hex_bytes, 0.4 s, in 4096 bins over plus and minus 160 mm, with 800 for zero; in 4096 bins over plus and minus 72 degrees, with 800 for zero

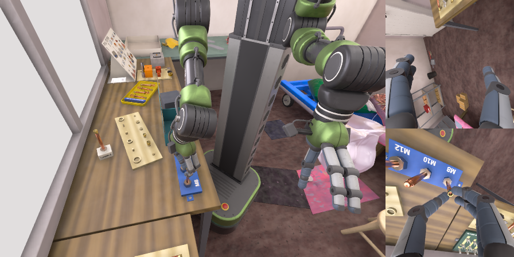R -15 483 362, 8 100 -4, 64 -9 -77, 6, tips 0 -9 145, 12 11 145, -12 16 146. L 261 329 193, -13 71 -70, 13 71 69, 126, tips 0 75 145, 12 -74 147, -12 -74 147. Base. Camera 601, 1 65 76, 100 -1 0

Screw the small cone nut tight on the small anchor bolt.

82D7D27F57CC79AD8BFFF800800800800800800800800800800800800800800800000800800800800800800800800800800800800
